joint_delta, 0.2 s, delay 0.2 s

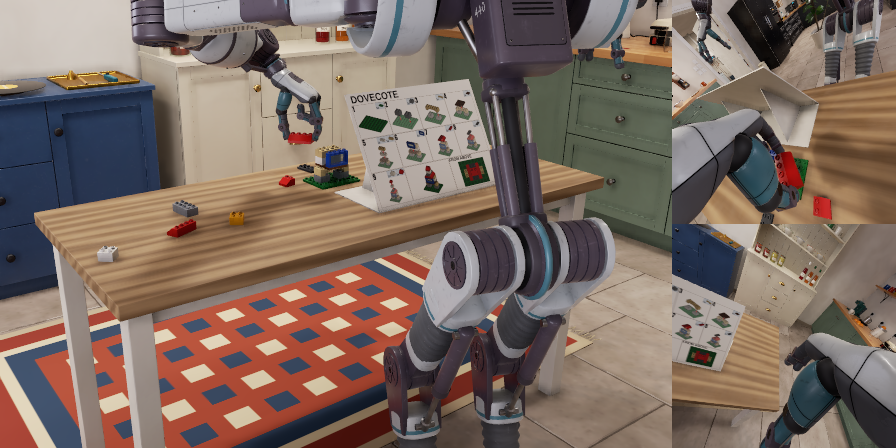R joints 39 145 -49 141 48 -4 75, 406 -489 352, 0 0 -100, 100 0 0, 119, tips 21 -14 152, 30 130 154, 6 130 155. L joints 104 50 -95 90 122 -72 -90, 664 209 144, -1 -2 -100, 50 87 -2, 37, tips 21 -19 153, 22 -96 154, 9 -56 79. Torso joints 456. Base. Camera -1159 608 594, 90 -25 -35, -26 -97 0

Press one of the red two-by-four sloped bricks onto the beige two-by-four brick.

R500496499500499498499500 L521389487439492354333485t502467493i504532493m500501501 T501 B500500500
